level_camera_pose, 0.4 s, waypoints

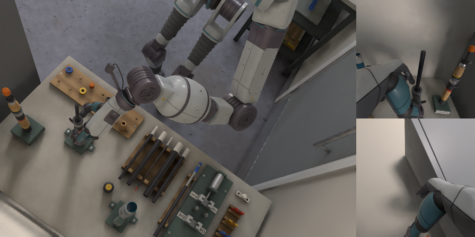R -150 474 576, 21 43 -88, -91 -25 -34, 119, tips 21 -14 152, 30 130 154, 6 130 155. L -62 996 323, -59 80 13, 25 3 97, 22, tips 25 -28 134, 25 -87 135, 9 -54 92. Camera 1957, 23 91 34, 97 -25 0
R463619394521543412409475466119t500500500i500500500m500500500 L485749331441580513525503597022t500500500i500500500m500500500

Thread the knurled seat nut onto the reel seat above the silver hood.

L489749327441580512525503597019t500498499
